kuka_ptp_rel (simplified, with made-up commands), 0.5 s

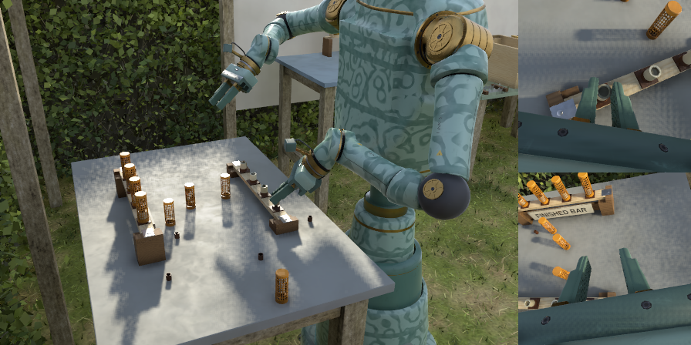R joints 38 75 -55 140 44 -68 -99, 429 -259 222, 74 18 -65, 22 -97 -2, 38. L joints 27 37 -73 125 22 -77 -105, 361 58 66, 60 -35 -72, -50 -87 1, 17. Torso joints 434. Base. Camera 740 1080 661, -28 -86 -44, -95 31 0

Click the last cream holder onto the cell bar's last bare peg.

R: PTP_REL {A1 0.17, A2 -0.20, A3 0.01, A4 -0.30, A5 0.28, A6 0.01, A7 -0.26}
L: PTP_REL {A1 -0.55, A2 -0.28, A3 -0.98, A4 -3.15, A5 -2.79, A6 3.68, A7 -0.31}
L: GRIP(0.4)
